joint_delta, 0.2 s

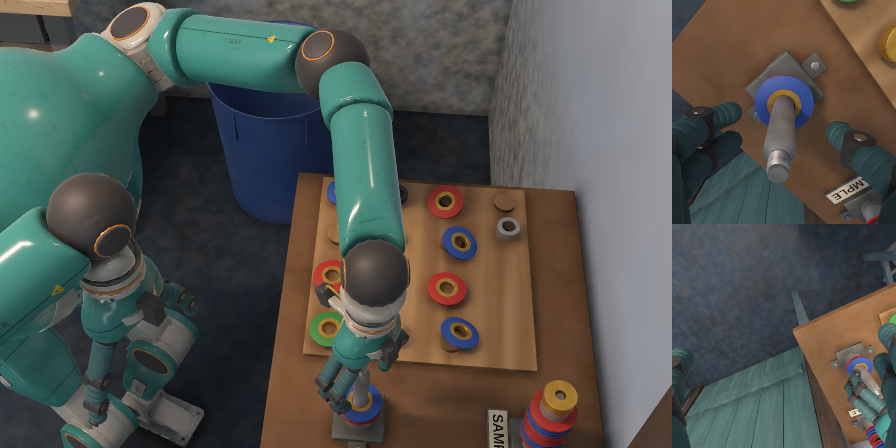R joints 154 80 -83 110 129 -105 -22, 393 -194 299, 0 0 -100, 0 100 0, 126, tips 0 -75 146, 12 74 147, -12 74 147. L joints 138 33 -97 67 -63 82 127, 573 -23 113, -1 -3 -100, 36 93 -3, 60, tips 0 39 146, 12 -38 147, -12 -38 147. Torso joints 358. Base. Camera 768 -486 1089, -28 54 -79, 88 47 1

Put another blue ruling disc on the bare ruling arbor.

R500499500500500500501500 L530543511540514528508506t500503500i500496500m500498500 B500500500
